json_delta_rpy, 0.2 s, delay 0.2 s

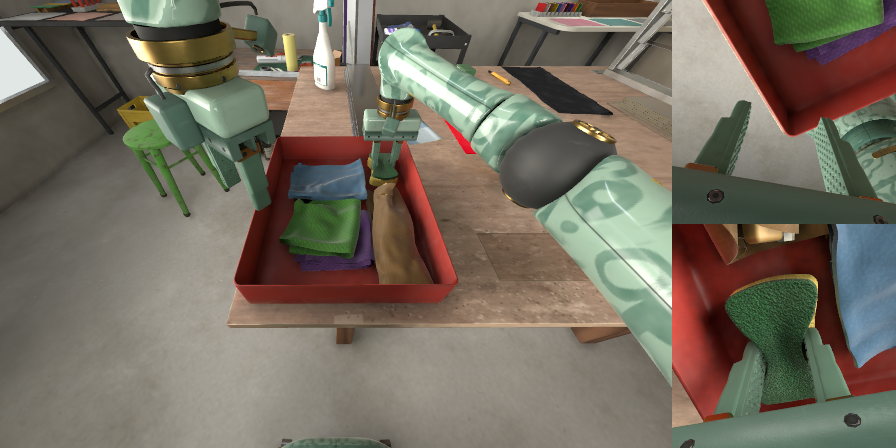R 719 -113 37, -1 0 -100, 0 100 0, 32. L 467 113 182, 1 0 -100, -65 -76 -1, 52. Base. Head 0 50. Camera 250 0 369, 64 0 -77, 0 -100 0

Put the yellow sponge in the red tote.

{"right": {"grip": 0.26}}
